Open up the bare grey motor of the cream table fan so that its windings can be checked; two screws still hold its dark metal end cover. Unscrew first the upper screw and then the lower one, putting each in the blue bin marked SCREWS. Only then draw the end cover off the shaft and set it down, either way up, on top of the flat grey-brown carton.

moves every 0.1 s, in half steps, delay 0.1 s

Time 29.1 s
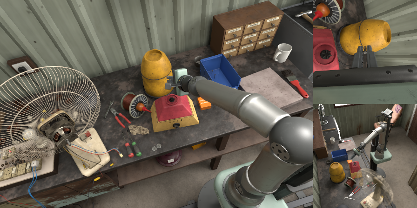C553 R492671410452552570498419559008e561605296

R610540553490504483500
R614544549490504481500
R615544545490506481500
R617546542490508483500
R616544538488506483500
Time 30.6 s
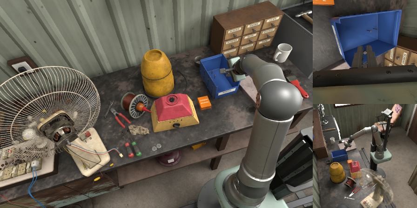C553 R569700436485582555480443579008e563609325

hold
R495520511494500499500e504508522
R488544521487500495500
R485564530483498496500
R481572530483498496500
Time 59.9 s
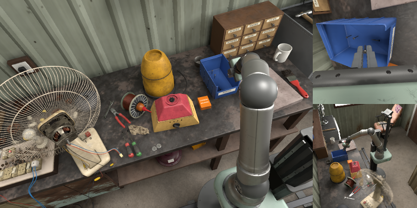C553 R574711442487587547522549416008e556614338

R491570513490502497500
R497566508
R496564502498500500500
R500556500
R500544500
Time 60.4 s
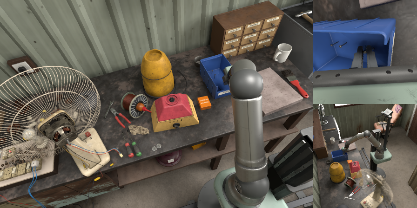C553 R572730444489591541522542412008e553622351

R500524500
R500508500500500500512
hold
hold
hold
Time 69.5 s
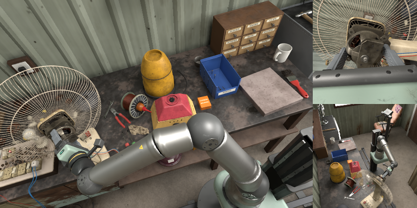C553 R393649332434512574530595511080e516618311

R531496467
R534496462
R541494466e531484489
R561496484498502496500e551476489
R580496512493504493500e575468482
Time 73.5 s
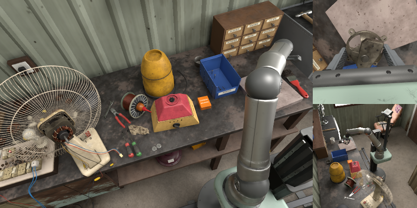C553 R622706431510597523490524403080e565620348

R538510502496508502500
R518504500
R504502500
hold
hold
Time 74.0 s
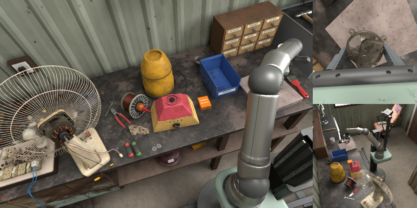C553 R630709431509598519483520404080e569624354

R500518498494500503500
R498540498488500505500
R498556498486500505500
R500558496487500507500
R498558496487500507500
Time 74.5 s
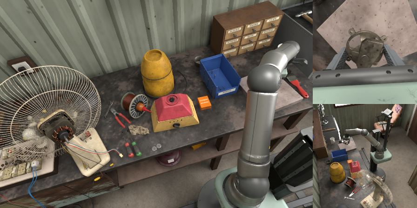C553 R630716431507599512483513402080e571628359

R498556496487500507500
R498546496488500505500
R500534498492500505500
R500522498496500502500
R500516498
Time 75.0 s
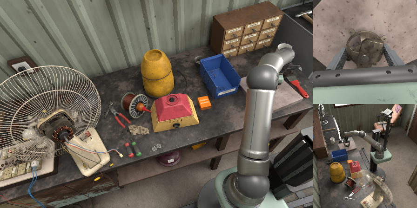C553 R630731430500600501483501402080e575637367

R500512500
R500512500
hold
R500502500500500500530
hold
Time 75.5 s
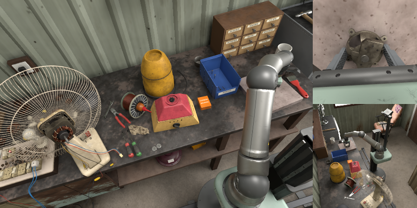C553 R630734430500600501483501402080e575637368

hold
hold
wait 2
R500476500
R500448498e489484487
R498428496504500498500
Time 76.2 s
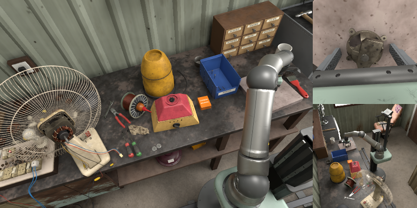C553 R630730430500600501482501402110e574636366

R495420494510500495500
R490420483523500488500
R487426473534500482500
R485434469536500482500
R487446475532500483500
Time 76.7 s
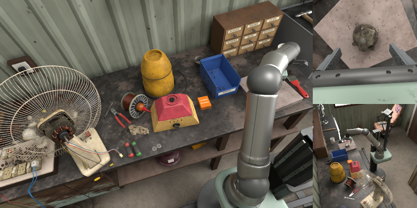C553 R628711426509598517483519403110e568622351

R490458481525500487500
R493470487517500492500
R499486494510500495500
hold
hold
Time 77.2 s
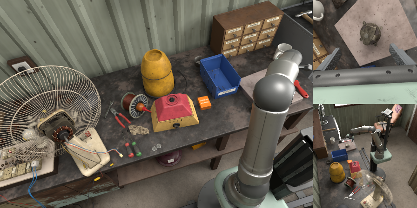C553 R625701421519591538487541410110e564612333

R500500500
hold
hold
hold
hold
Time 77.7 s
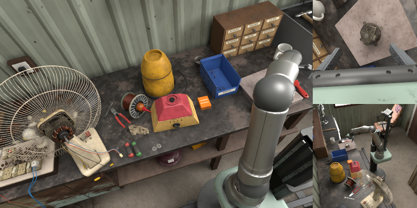C553 R626701421519591538487541410110e564612333

hold
hold
hold
hold
hold
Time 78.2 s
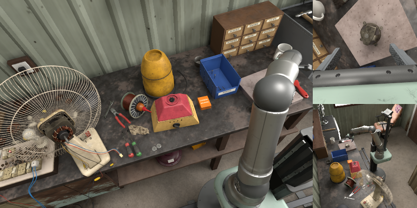C553 R626701421519591538487541410110e564612333

done
